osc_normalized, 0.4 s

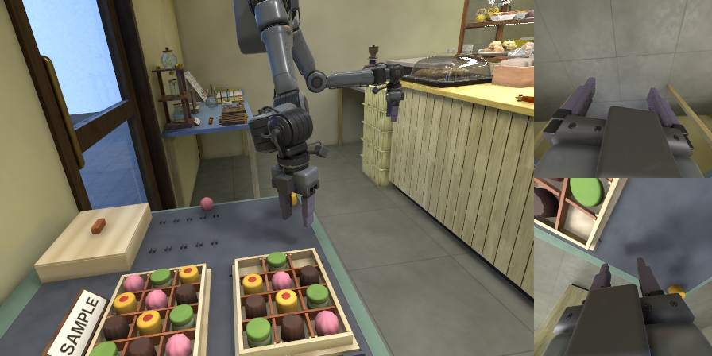R 131 -693 1000, 2 2 -100, -85 53 -1, 49. L 541 286 990, 0 0 -100, 0 -100 0, 94. Base. Camera 179 -1330 1369, -16 91 -39, 99 14 -8

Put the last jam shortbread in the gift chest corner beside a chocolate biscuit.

[-0.105, 0.571, -0.002, 0.022, -0.019, -0.042, -0.03, 0.000, 0.000, 0.000, 0.000, 0.000, 0.000, -1.00, 0.000, 0.000, 0.000]
